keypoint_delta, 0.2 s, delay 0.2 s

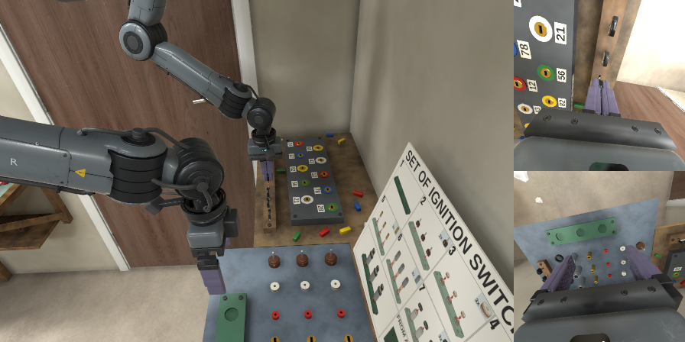R -113 467 369, 0 100 0, 2 0 100, 94. L -27 603 790, 0 100 -1, -100 0 2, 6. Base. Camera 652, -6 59 80, 99 10 0

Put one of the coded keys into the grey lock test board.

R500500500 L527455555506501500496501500 B500500500
